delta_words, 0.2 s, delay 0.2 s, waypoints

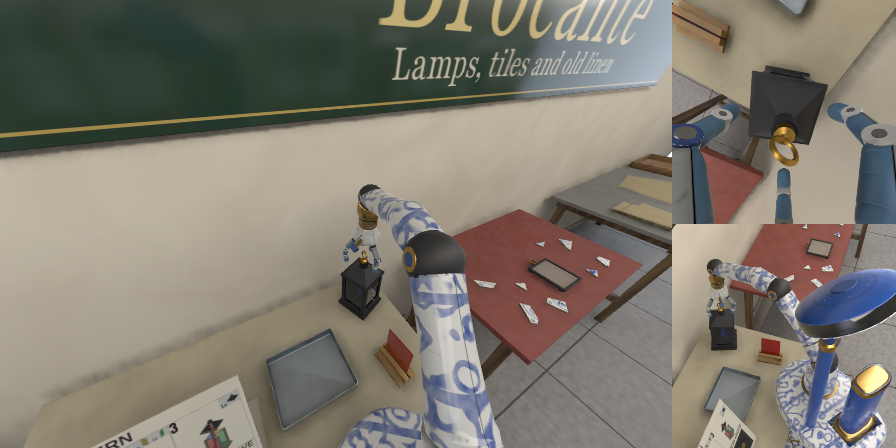R 102 572 584, 0 100 0, -48 0 88, 109, tips 0 -63 147, 54 31 147, -55 31 147. Base. Camera 826, 0 58 81, 100 0 0

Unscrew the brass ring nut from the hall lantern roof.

R left 7 up 14 away 13 tipaway 5 tipleft 1 open 1t500500500i500500500m500500500 B500500500
